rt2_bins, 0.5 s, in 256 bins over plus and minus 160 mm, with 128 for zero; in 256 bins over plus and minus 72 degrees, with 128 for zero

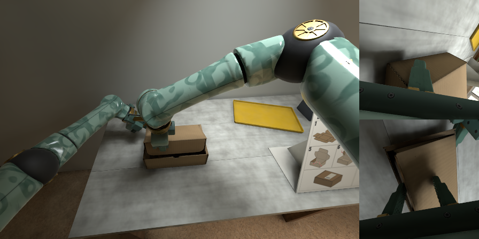R 470 23 134, 24 -1 -97, 97 -2 24, 52. L 597 61 47, -4 -69 -72, 3 -72 69, 0. Base. Head -6 46. Camera 161 -8 556, 69 -7 -72, -10 -100 0

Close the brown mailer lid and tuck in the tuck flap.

0 122 128 113 129 126 128 99 128 128 128 128 128 128 255 128 128 128 128 128
